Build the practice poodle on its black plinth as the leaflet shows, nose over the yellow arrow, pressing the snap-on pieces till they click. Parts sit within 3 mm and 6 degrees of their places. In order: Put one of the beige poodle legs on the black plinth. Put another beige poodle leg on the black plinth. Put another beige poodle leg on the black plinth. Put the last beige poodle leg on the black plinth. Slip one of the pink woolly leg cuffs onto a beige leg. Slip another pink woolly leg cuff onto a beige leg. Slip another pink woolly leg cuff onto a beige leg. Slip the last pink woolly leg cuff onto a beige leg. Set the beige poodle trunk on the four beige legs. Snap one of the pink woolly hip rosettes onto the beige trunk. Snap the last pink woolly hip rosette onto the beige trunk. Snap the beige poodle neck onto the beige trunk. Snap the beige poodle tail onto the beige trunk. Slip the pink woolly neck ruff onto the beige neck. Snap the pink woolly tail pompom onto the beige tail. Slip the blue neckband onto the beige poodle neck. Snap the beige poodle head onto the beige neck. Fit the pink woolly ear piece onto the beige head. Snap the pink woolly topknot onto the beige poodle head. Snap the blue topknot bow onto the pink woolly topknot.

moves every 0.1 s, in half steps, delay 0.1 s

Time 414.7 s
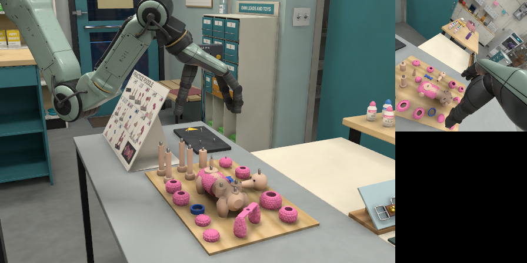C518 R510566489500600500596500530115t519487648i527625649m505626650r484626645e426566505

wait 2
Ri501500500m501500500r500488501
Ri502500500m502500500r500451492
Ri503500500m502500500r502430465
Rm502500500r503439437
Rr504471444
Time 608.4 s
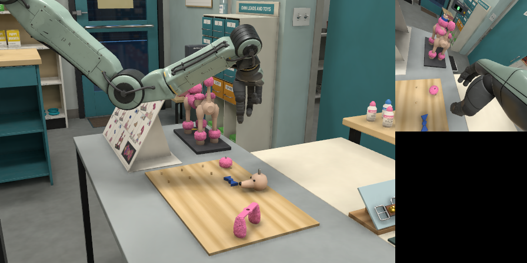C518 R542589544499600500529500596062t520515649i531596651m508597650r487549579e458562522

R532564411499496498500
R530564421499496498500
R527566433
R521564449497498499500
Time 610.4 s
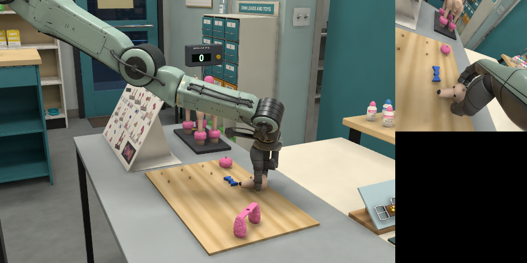C518 R551629519500600500524501597062t520515649i531596651m508597650r487549579e470543507

hold
Rt500503500i500497500m500497500
Rt500505500i500495500m500494500
Ri500494500
Rt500505500i500494500m500494500
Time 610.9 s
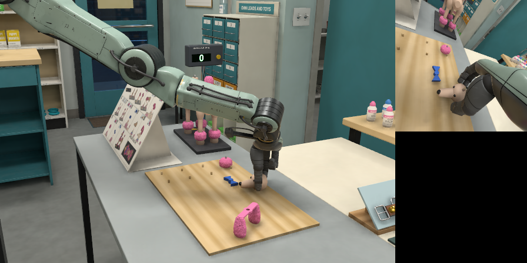C518 R551629519500600499524501597057t520517649i531594651m508594650r487549579e470544507

Rt500504500i500493500m500494500
Rt500504500i500493500m500494500
Rt500504500i500493500m500494500
Rt500500499i500498499m500494499
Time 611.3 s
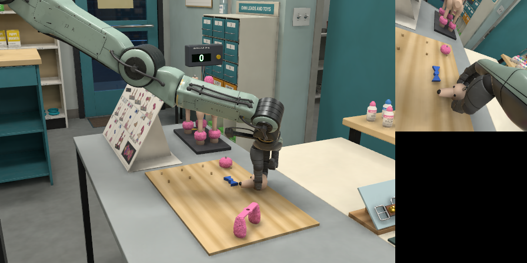C518 R551629519500600499524501597046t520522649i531587651m508587650r487549579e470544507

Rt500503499i500496499m500499499
Rt501511498i499494498m500497498r500500498
R500500500t501519497i499491498m500495498r500500496
Rt501521497i499490498m500493498
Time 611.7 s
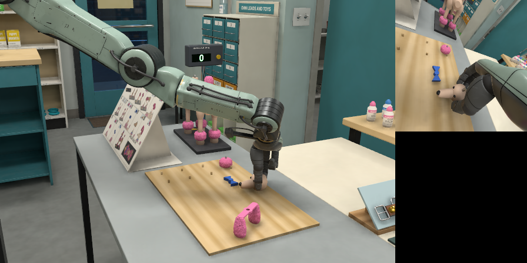C518 R551629519500600499524501597044t519521649i531584650m508584650r487549579e470544507

R500494500m500493498r500500496
R500478500502502499500i499489498r500500497
R499462503r500500497
R497454508500506500500r500501497
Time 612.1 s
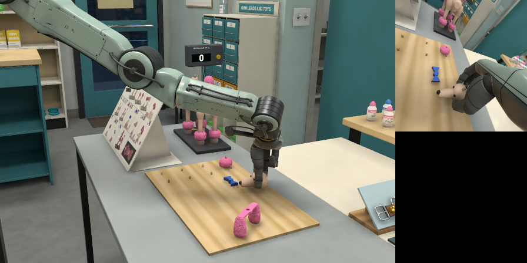C518 R551627519500600500524500597042t519523649i531585650m508584649r487549574e468546508

R495452513500508500500
R493452514500510500500t502519496r500501497
R493450519500510500500
R489446529501512502500r500501497
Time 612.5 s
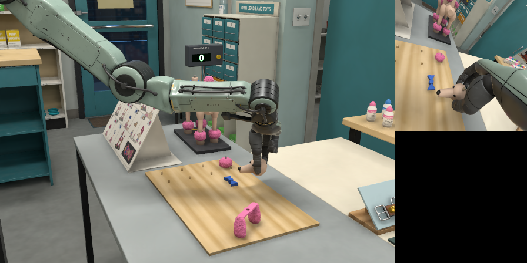C518 R550616521501600500530500595042t519523649i531584650m508584649r487550571e462556510

R486440537501516502500
R484436542500518500500
R479432551501520502500r499501499
R476430559501522502500
